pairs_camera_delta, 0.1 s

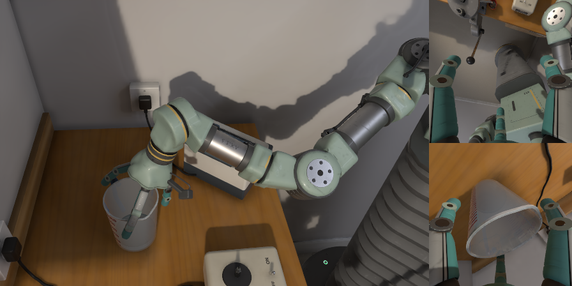R -178 134 820, -45 73 51, -76 -3 -64, 142, tips 0 -83 146, 71 41 146, -71 41 146. L 412 -2 455, -7 72 69, -79 -45 40, 142, tips 0 82 147, 71 -41 147, -71 -41 147. Camera 786, 7 -72 -69

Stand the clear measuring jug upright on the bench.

R: position x=+8 y=-13 z=-10 thumb thumb_x=+0 thumb_y=+0 thumb_z=+0 index index_x=+0 index_y=+0 index_z=+0 middle middle_x=+0 middle_y=+0 middle_z=+0 | L: position x=+0 y=+0 z=+0 rotation rx=+0.0 ry=-0.1 rz=+0.1
